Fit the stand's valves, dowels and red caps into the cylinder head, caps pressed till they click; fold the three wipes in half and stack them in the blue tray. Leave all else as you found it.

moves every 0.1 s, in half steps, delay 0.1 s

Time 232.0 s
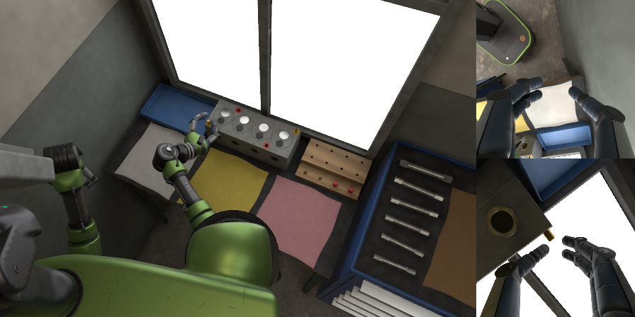C565 R453777418527520594421448533019t500482646i512518647m488517647e471754299 L360760358500600500430500571040t500529646i512472647m488472647e378758278

R494468487
R496472485
R497480488
hold
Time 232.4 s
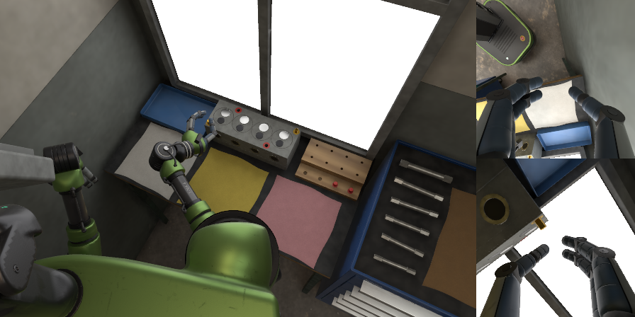C565 R452772416527520594421448533019t500482646i512518647m488517647e472754297 L360760358500600500430500571040t500529646i512472647m488472647e379758278

hold
hold
R511494487494496500500t500499500m500501500
R524488475487494499500
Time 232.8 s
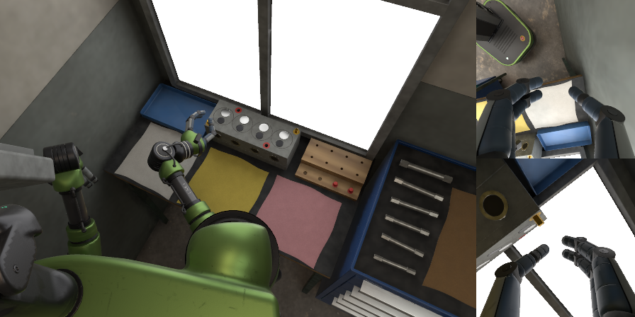C565 R452771415527520594421449533019t500481646i512518647m488517647e472754297 L360760358500600500430500571040t500529646i512472647m488472647e379758278

R541478460477490498500
R553472451472486497500
R562474446468484496500
R565480449466484497500
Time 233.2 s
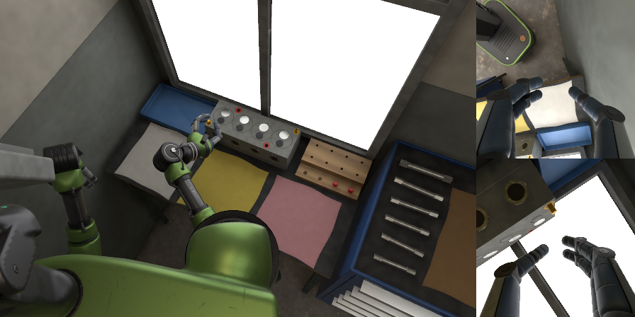C565 R459768407520535592418455535020t500481646i512518647m488518647e478757290 L360760358500600500430500571040t500529646i512472647m488472647e379758278

R569486455466484497500
R570492460466484497500
R573496462465484495500
R573496464465484495500
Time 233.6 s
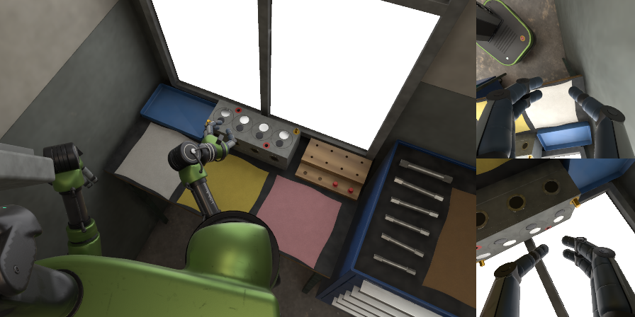C565 R471767400512553584414464535020t500481646i512518647m488518647e484759285 L360760358500600500430500571040t500529646i512472647m488472647e378758278

R573496464465484495500
R573496464466484497500
R573496464466484497500
R573496464466484497500
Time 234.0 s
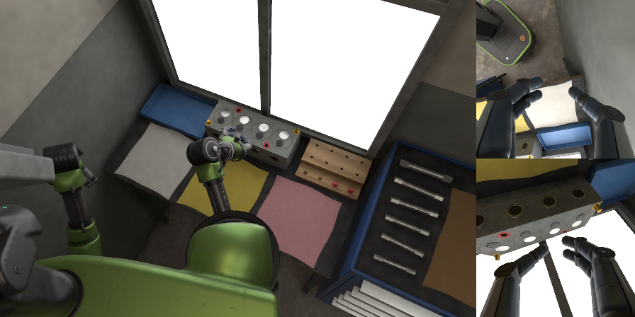C565 R483767393505569572410472532020t500481646i512518647m488518647e486759283 L360760358500600500430500571040t500529646i512472647m488472647e378758278

R573496464465484495500
R571496464465484495500
R571496464465484495500
R571496464465484495500
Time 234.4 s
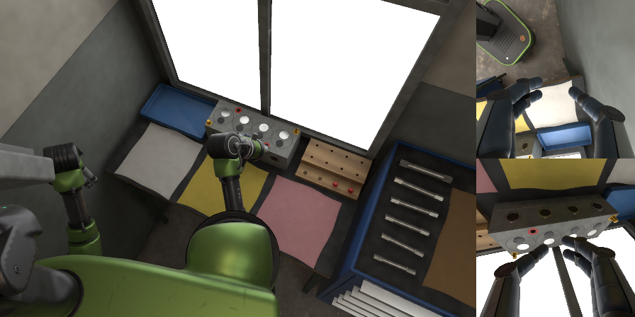C565 R496767387500582557406481528020t500481646i512518647m488518647e488759285 L360760358500600500430500571040t500529646i512472647m488472647e378758278

R571496464465484495500
R573496464465484495500
R571498464465484495500
R574500466466484497500
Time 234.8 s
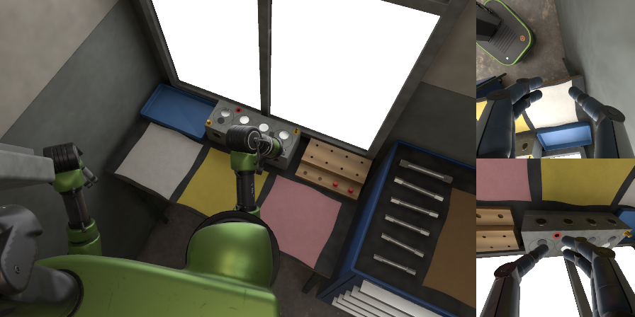C565 R508766380497592539403488521020t500481646i512518647m488518647e490758289 L360760358500600500430500571040t500529646i512472647m488472647e378758278

R580506468470486496500
R592514473476488496500
R601522475481490497500
R606526478481492497500
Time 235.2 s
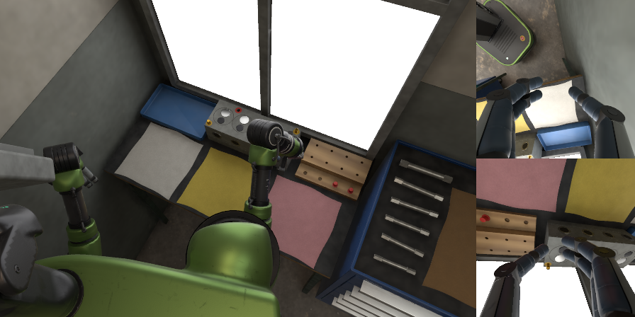C565 R523769375496597523401492515020t500481646i512518647m488518647e494757292 L360760358500600500430500571040t500529646i512472647m488472647e378758278

R606526478481492497500
R606526478482492496500
R604526478482492496500
R604526478482492496500
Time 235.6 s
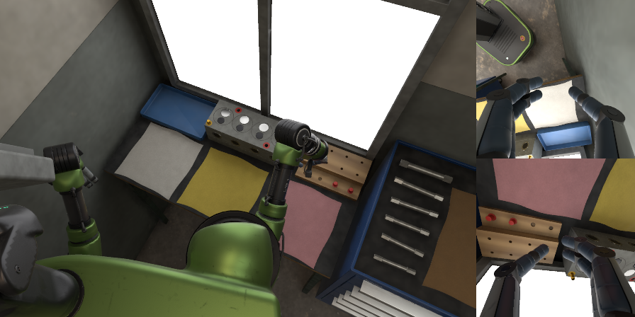C565 R541774371496599512401494511020t500481646i512518647m488518647e499756294 L360760358500600500430500571040t500529646i512472647m488472647e379758278

R604526478482490496500
R602530479484492496500
R581550484489494497500
R556572491493496498500
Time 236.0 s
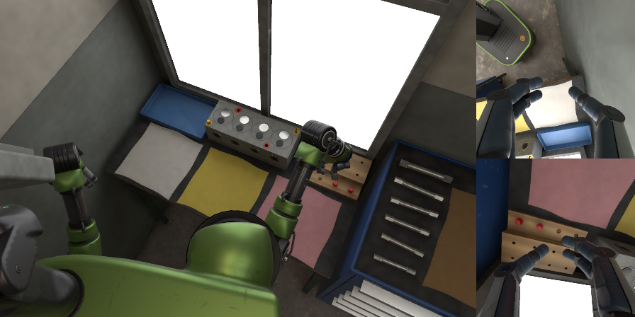C565 R559780368497600501400497506020t500481646i512518647m488518647e505755297 L361760358500600500430500571040t500529646i512472647m488472647e378758278

R532586497
R523584500
R515566500
R510548499
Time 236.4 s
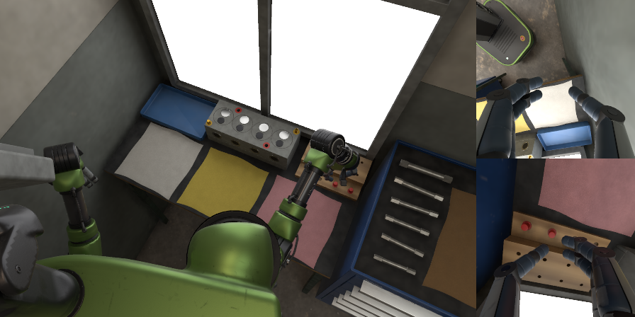C565 R564794367497600500400497505020t500481646i512518647m488518647e505755296 L361760358500600500430500571040t500529646i512472647m488472647e379758278

R506526498
hold
R499502498
hold
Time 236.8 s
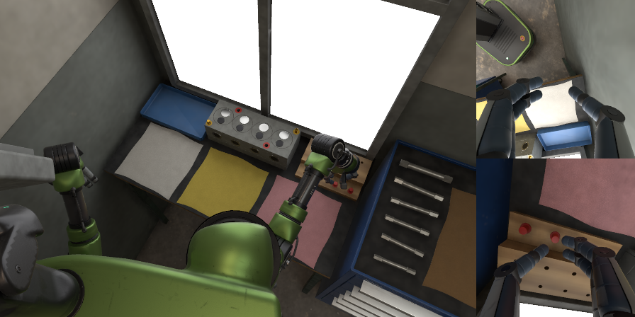C565 R565798368497600500400497505020t500481646i512518647m488518647e505755295 L361760358500600500430500571040t500529646i512472647m488472647e379758278

hold
R499498498
hold
R499502498
R499504498
R499510498
R499512498
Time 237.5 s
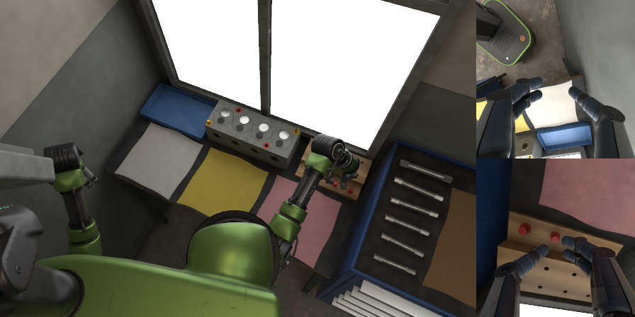C565 R565798368497600500400497505020t500481646i512518647m488518647e505755295 L361760358500600500430500571040t500529646i512472647m488472647e379758278

R499516498
R498516499
R498516499
R498514499
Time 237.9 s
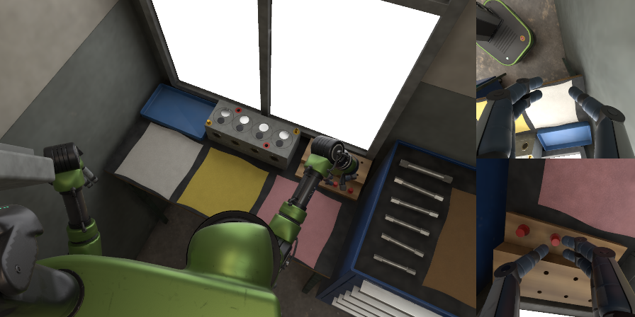C565 R565801368497600500400497505020t500481646i512518647m488518647e504755295 L361760358500600500430500571040t500529646i512472647m488472647e378758278

R499510498
R499506498
R499502498
hold
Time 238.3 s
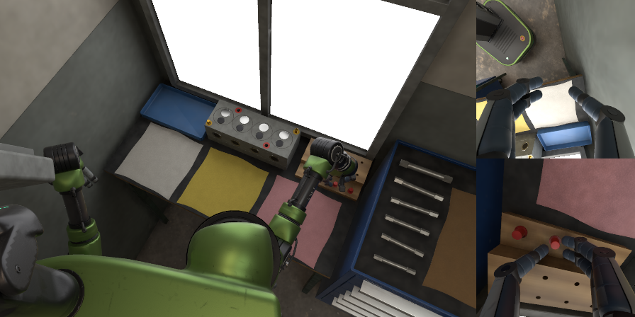C565 R565803368497600500400497505020t500481646i512518647m488518647e504756295 L361760358500600500430500571040t500529646i512472647m488472647e378758278

hold
Rt500505500i500495500m500496500
Ri500494500m500495500
Rt500505500i500494500m500495500
Rt500505500i500494500m500495500
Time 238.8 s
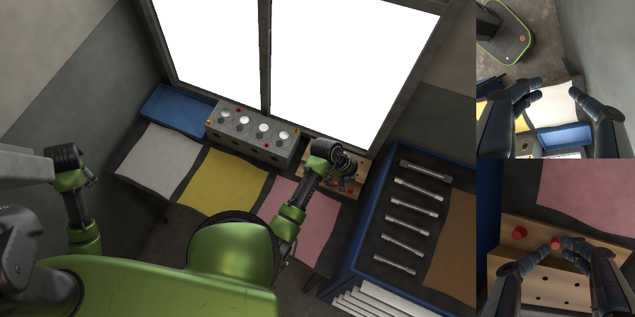C565 R565803368497600500400497505012t500485646i512514647m488514647e504756295 L361760358500600500430500571040t500529646i512472647m488472647e379758278

Rt500505500i500494500m500495500
Rt500500499i500499499m500495500
Rm500495500
Rm500495500
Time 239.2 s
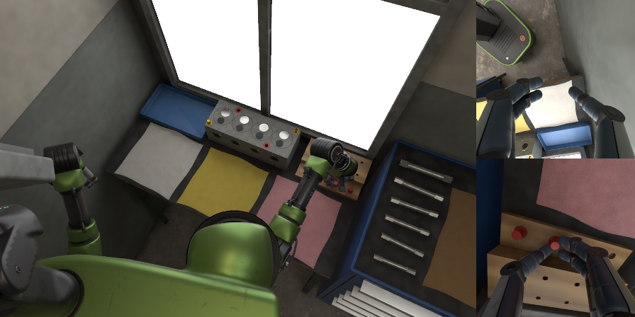C565 R565803368497600500400497505007t500486646i512512648m488509647e504756295 L361760358500600500430500571040t500529646i512472647m488472647e379758278

Rt500504499i500495499m500499499
Rt500508498i500493498m500498498
Rt500508498i500492498m500498498
hold
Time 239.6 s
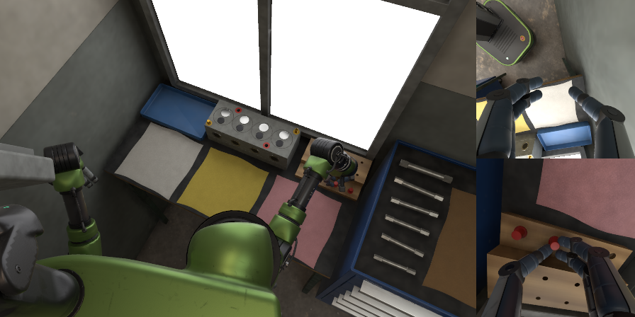C565 R565803368497600500400497505004t500488645i512512647m488505645e504756295 L361760358500600500430500571040t500529646i512472647m488472647e378758278

Ri500491497
hold
hold
R499494498
R499490498
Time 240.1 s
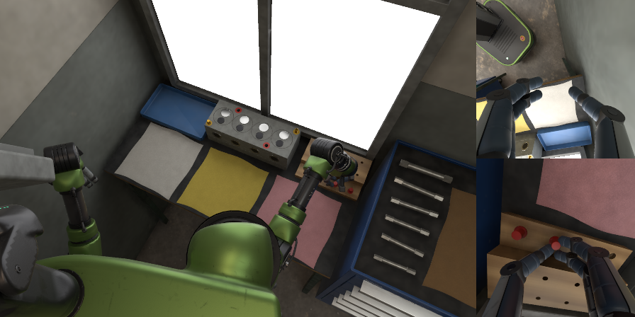C565 R565803368497600500400497505003t500489645i512512648m488504645e504756295 L361760358500600500430500571040t500529646i512472647m488472647e379758278

R499484498
R499480498
R499478498
R498472499
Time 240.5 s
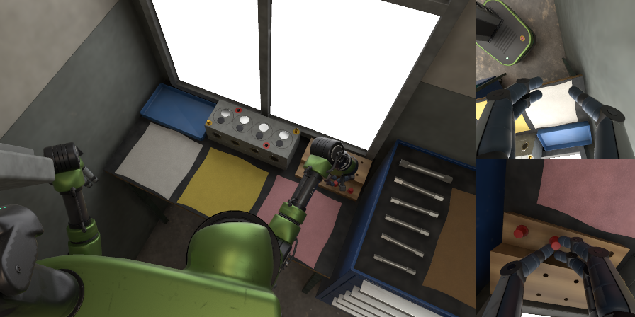C565 R565801368497600500400497505003t500489645i512512648m488504645e505755295 L361760358500600500430500571040t500529646i512472647m488472647e379758278

R492450500
R485426504
R470412512
R456416520500498500500
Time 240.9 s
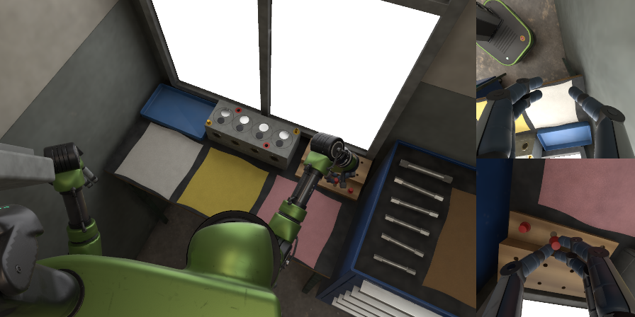C565 R563792368497600500400497505003t500489645i512512648m488504645e505755296 L361760358500600500430500571040t500529646i512472647m488472647e379758278

R438428531500496500500
R426436539500494500500
R418442543500494500500
R414444542500494500500
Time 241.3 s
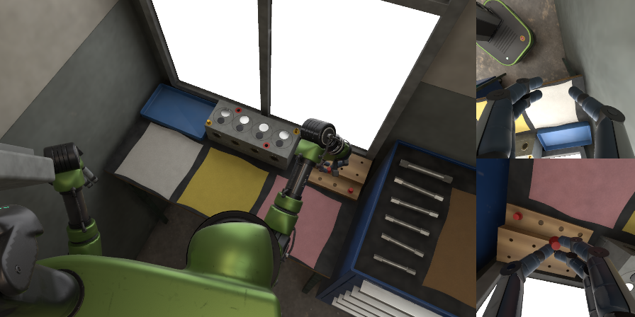C565 R553780374498600501400498503003t500489645i512512648m488504645e503754301 L361760358500600500430500571040t500529646i512472647m488472647e379758278

R414444542
R414446544500494500500
R414460548498494501500
R413476553499492502500
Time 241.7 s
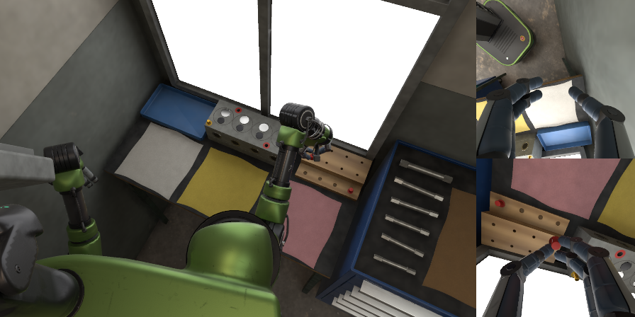C565 R538770382498600500400498500003t500489645i512512648m488504645e500752308 L360760358500600500430500571040t500529646i512472647m488472647e379758278

R410490557499492502500
R410492559501492502500t500504499i500490496
R410494559500492500500
R410492559502494499500
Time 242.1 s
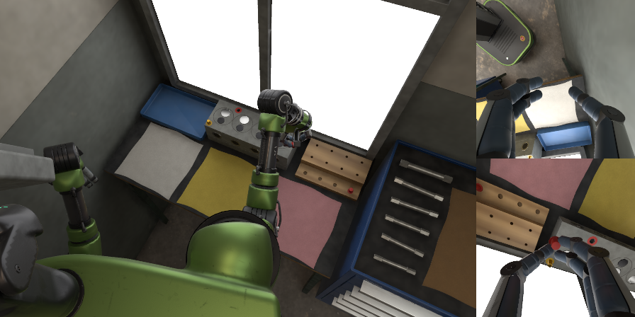C565 R523768392498600499400498495003t500488645i512512648m488504645e495748315 L360760358500600500430500571040t500529646i512472647m488472647e379758278

R410494557502492499500
R408494558502492501500
R408494560501492502500
R410492559501492502500
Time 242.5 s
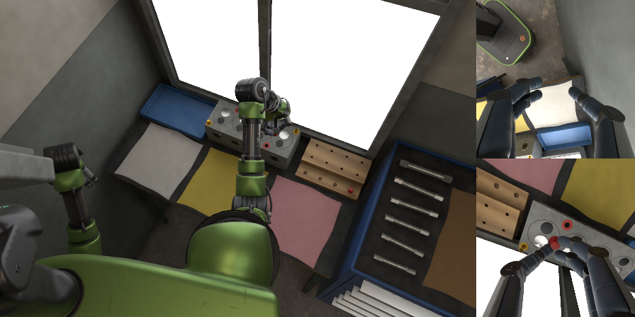C565 R507768403498600500400498491003t500488645i512512647m488504645e490744323 L360760358500600500430500571040t500529646i512472647m488472647e379758278

R410492559
R413496561500494500500
R421502569
R430508579
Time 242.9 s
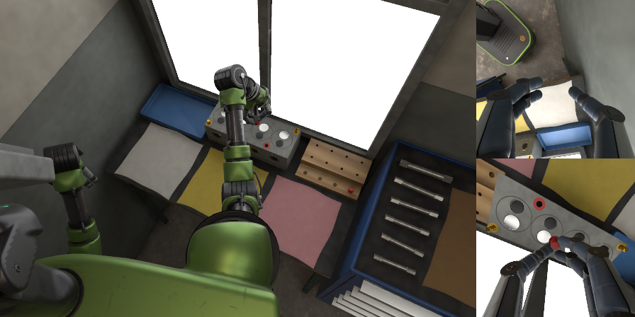C565 R492767414498600499401498487003t500488645i512512647m488504645e483737332 L360760358500600500430500571040t500529646i512472647m488472647e379758278

R438512585502498501500
R442514584
R456520566
R471524545
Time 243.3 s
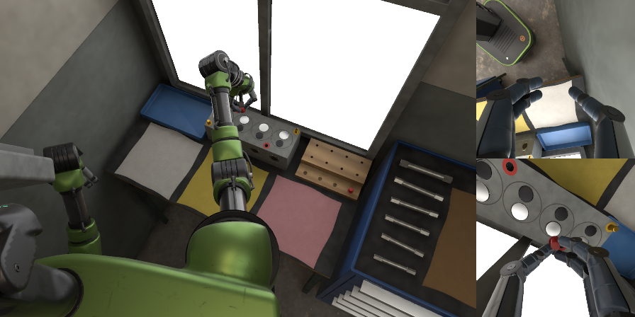C565 R481769429498600499401498486003t500488645i512512647m488504645e478724343 L360760358500600500430500571040t500529646i512472647m488472647e379758278

R488530524
R497528511
R502522506
R502516501
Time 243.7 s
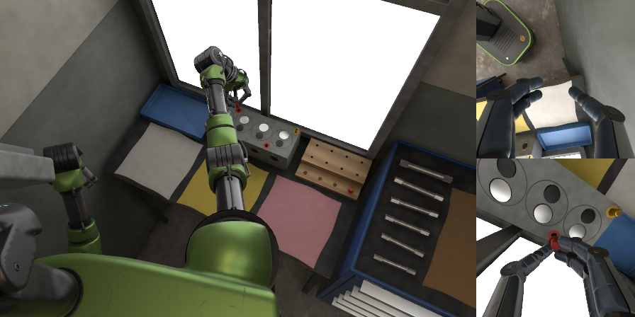C565 R479774434498600499401498486003t500488645i512512647m488504645e477720346 L360760358500600500430500571040t500529646i512472647m488472647e379758278

R502510499
hold
hold
hold
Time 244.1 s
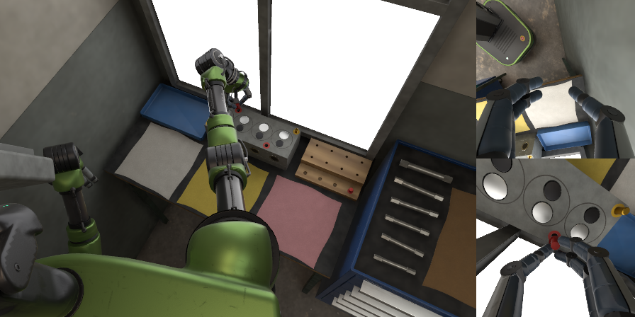C565 R479776435498600500401498486003t500488645i512512647m488504645e477720346 L360760358500600500430500571040t500529646i512472647m488472647e379758278

hold
R501500498501500502500
R501504498501500504500
R503506497503500505500
R503508497503502505500
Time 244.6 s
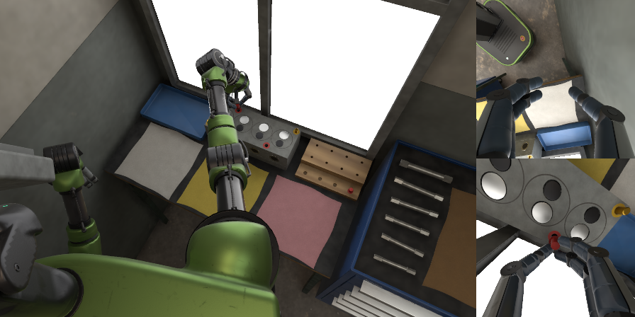C565 R479777435496600500401496486003t500488645i512512647m488504645e478721346 L360760358500600500430500571040t500529646i512472647m488472647e379758278

R503508497503502505500
R502506499502500506500
R502504499501500504500
hold
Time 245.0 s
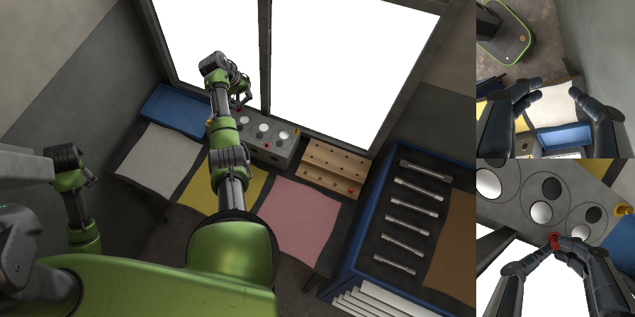C565 R479779435493600502401493486003t500488645i512512647m488504645e479722345 L360760358500600500430500571040t500529646i512472647m488472647e379758278

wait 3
R501500496
R499502496
hold
R499502498
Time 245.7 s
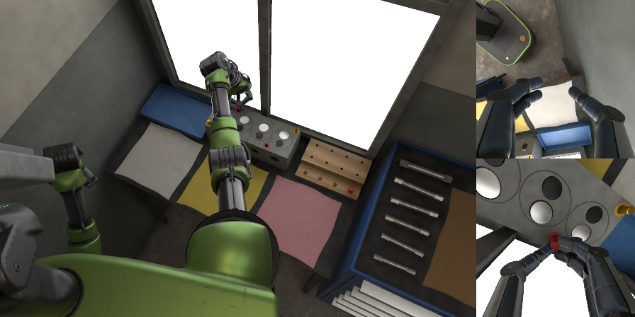C565 R479779435493600502401493486003t500488645i512512647m488504645e479722345 L360760358500600500430500571040t500529646i512472647m488472647e379758278

R501502498
R501504498
R501504498
R499504496
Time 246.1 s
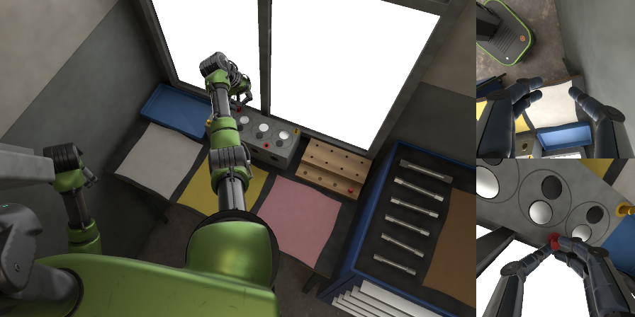C565 R479780435493600502401493486003t500488645i512512647m488504645e479722345 L360760358500600500430500571040t500529646i512472647m488472647e379758278

R499502496
R499504496
hold
R501504498
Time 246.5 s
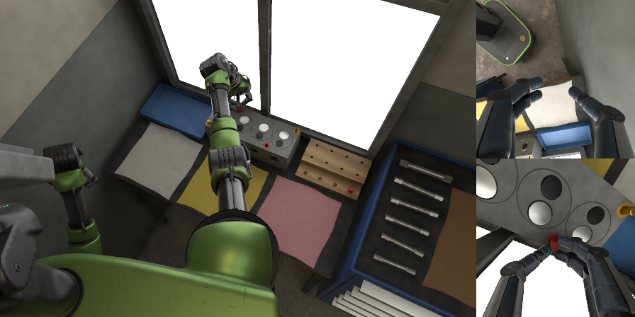C565 R479781435493600502401493486003t500488646i512512647m488504645e479722345 L360760358500600500430500571040t500529646i512472647m488472647e379758278

R501502498
R501502498
hold
hold
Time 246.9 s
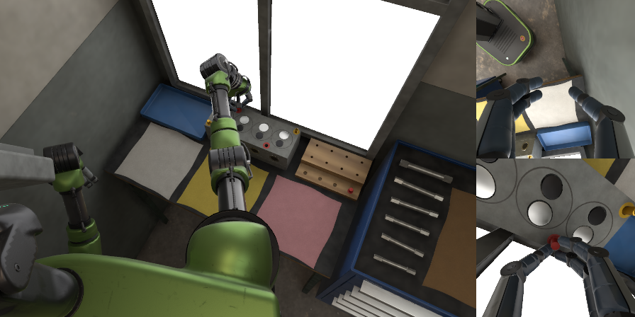C565 R479782435493600502401493486003t500488646i512512647m488504645e479722345 L360760358500600500430500571040t500529646i512472647m488472647e379758278

Rt500507497i500489496m500498499
Rt500513494i500485493m500494497
R499500498t500517492i500481492m500491496
Ri500481491
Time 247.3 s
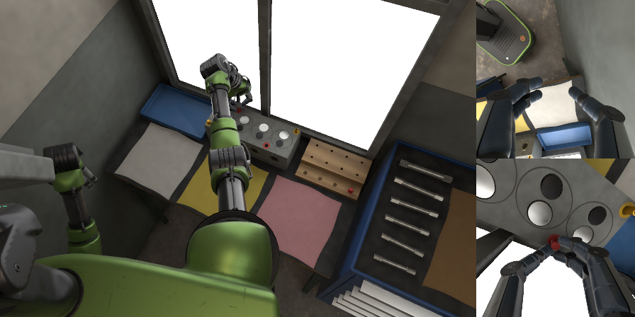C565 R479782435493600502401493486000t500490645i512512647m488500643e479722345 L360760358500600500430500571040t500529646i512472647m488472647e379758278

Ri500480491
hold
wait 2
R501500498
R501502498
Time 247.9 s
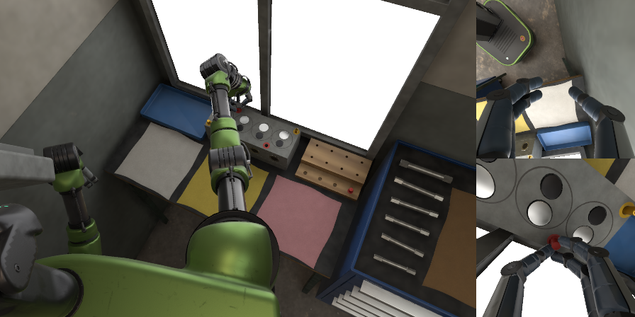C565 R479782435493600502401493486000t500490644i512512647m488498642e479722345 L360760358500600500430500571040t500529646i512472647m488472647e379758278

hold
R501504496
hold
hold
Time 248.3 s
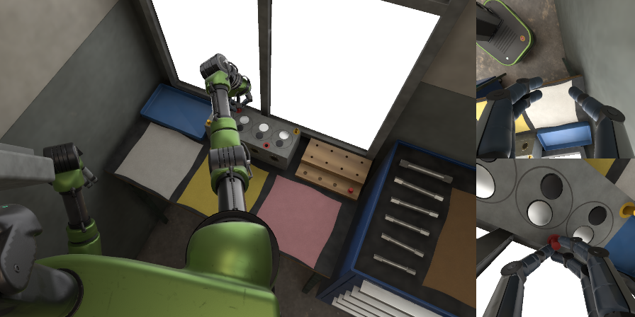C565 R479782435493600502401493486000t500490644i512512647m488498642e479722345 L360760358500600500430500571040t500529646i512472647m488472647e379758278

R499506498
hold
R499506498
R501508496
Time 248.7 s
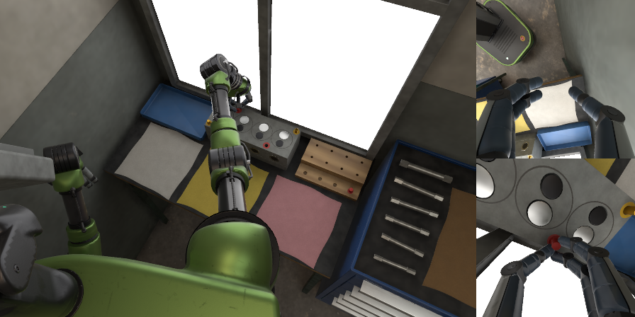C565 R479782435493600502401493486000t500490644i512512647m488498642e479721346 L360760358500600500430500571040t500529646i512472647m488472647e379758278

hold
hold
R501510498
hold
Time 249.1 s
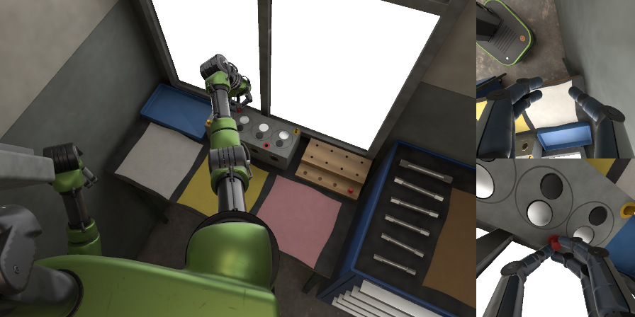C565 R479782435493600502401493486000t500490644i512512647m488498642e479721346 L360760358500600500430500571040t500529646i512472647m488472647e379758278

Rt500514494i500479490
hold
hold
R499506496t500512495i500482492m500498499
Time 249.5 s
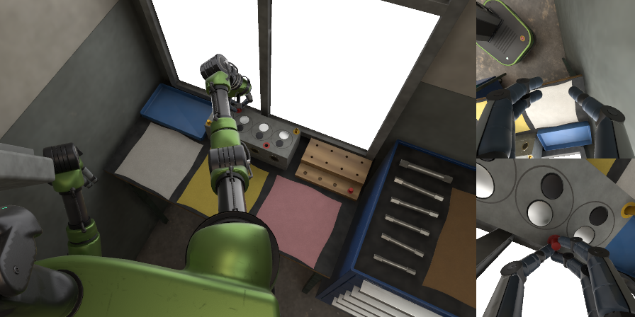C565 R479782435493600502401493486000t500490644i512512647m488498642e479721346 L360760358500600500430500571040t500529646i512472647m488472647e379758278

Rt500510496i500483493m500499500
R499504496t500509496i500484493m500501500
Rt500509497i500485494
Rt500508497m500501500
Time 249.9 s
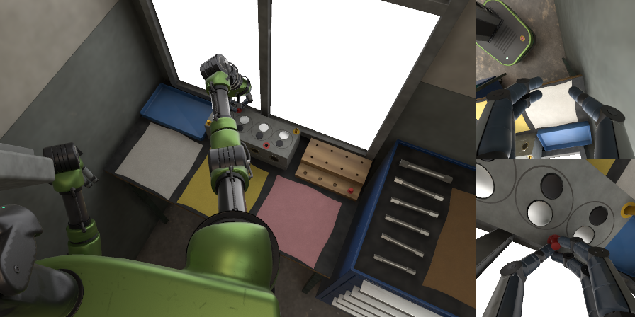C565 R479782435493600502401493486000t500489645i512512647m488499643e479721346 L360760358500600500430500571040t500529646i512472647m488472647e379758278

Ri500486494
hold
Rt500508497
hold
Ri500487495m500501501
R499502496
hold
R499500496
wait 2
R499498496
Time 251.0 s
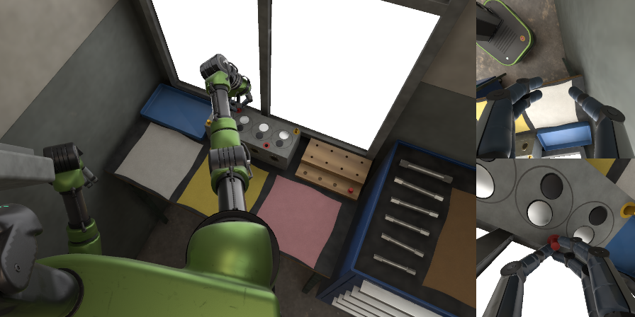C565 R479782435493600502401493486000t500489645i512511647m488501644e479722345 L360760358500600500430500571040t500529646i512472647m488472647e379758278

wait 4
R499496498
hold
hold
R501494496
Rt500505499i500489496m500502501
R499492496t500504499i500490496m500503501
Rt500505498i500489496
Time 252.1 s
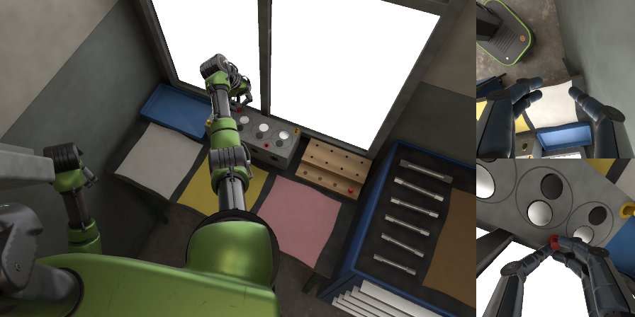C565 R479782435493600502401493486002t500488646i512511647m488502644e479722345 L360760358500600500430500571040t500529646i512472647m488472647e379758278

Rt500507497i500489495m500501500
R501498498t500510496i500488495m500498499
hold
Rt500509496
hold
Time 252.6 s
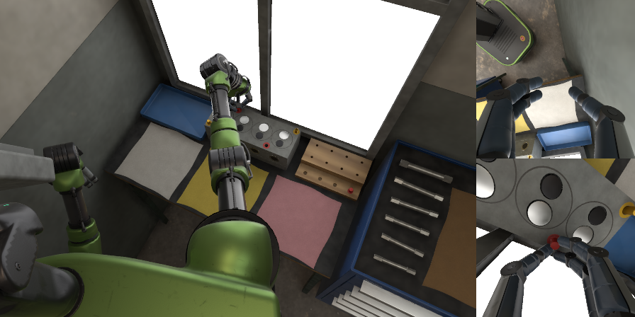C565 R479782435493600502401493486001t500488646i512511647m488502644e479722345 L360760358500600500430500571040t500529646i512472647m488472647e379758278

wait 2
Rt500505498i500493497
Rt500501500i500499500
Rt500499500i500501500m500502500
Rt500497500i500502500m500503500
Rt500496499i500503499m500505500
Rt500493499i500506499m500511501
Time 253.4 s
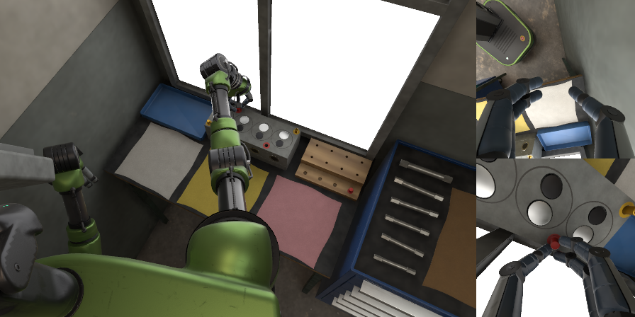C565 R479782435493600502401493486007t500485645i512514647m488504643e479722345 L360760358500600500430500571040t500529646i512472647m488472647e379758278

Rt500495500m500512502
Ri500503500m500510503
Rm500506502
Rm500504501
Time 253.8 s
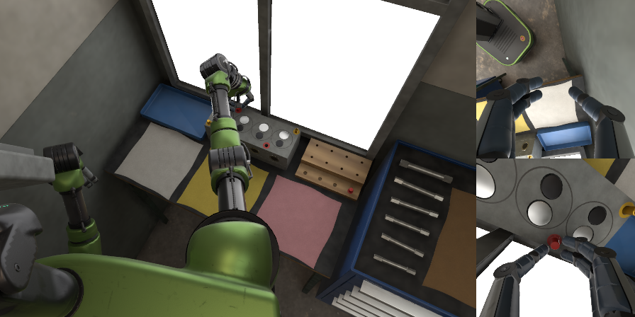C565 R479782435493600502401493486020t500480645i512518647m488516646e479722345 L360760358500600500430500571040t500529646i512472647m488472647e379758278

hold
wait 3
R501490498
R501480496
R501468498
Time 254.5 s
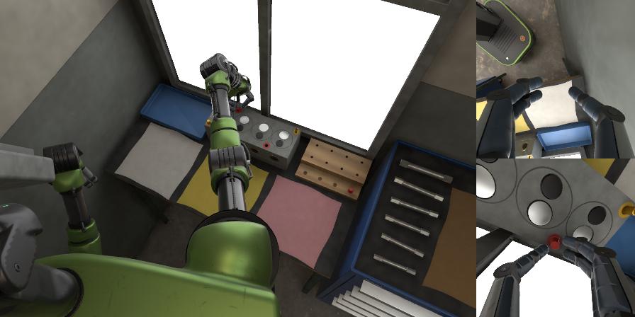C565 R479780435493600502401493486021t500480645i512518647m488518646e479722345 L360760358500600500430500571040t500529646i512472647m488472647e379758278

R504462493
R516458469
R531458440
R543460414
